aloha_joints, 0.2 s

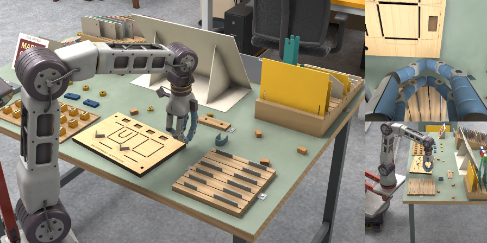R joints 0 4 100 0 76 -24, 751 -4 905, 0 0 -100, 92 39 0, 0, tips 18 -7 146, 18 7 146, -18 6 146, -18 -7 146. Torso joints 111. Base. Camera 124 -1143 1758, 41 74 -53, 87 -50 -3
[0.008, 0.069, 1.752, -0.004, 1.322, -0.411, 0.00, 0.018, -0.007, 0.146, 0.018, 0.007, 0.146, -0.018, 0.006, 0.146, -0.018, -0.007, 0.146, 0.111, 0.000, 0.000, 0.000]

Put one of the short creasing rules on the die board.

[-0.137, 0.006, 1.825, 0.005, 1.312, -0.233, 0.00, 0.018, 0.001, 0.142, 0.018, -0.004, 0.141, -0.018, -0.006, 0.140, -0.018, 0.005, 0.140, 0.111, 0.000, 0.000, 0.000]
